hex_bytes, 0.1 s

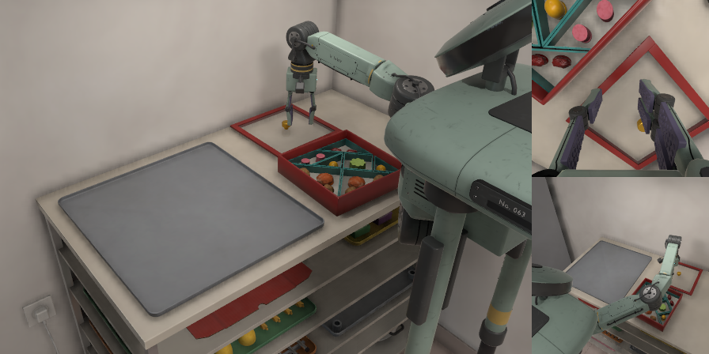R 96 759 1454, 0 100 -1, -99 0 13, 48. Base. Camera 868, 0 55 83, 100 1 0

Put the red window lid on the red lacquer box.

7FE82781A8058067E198F800800800
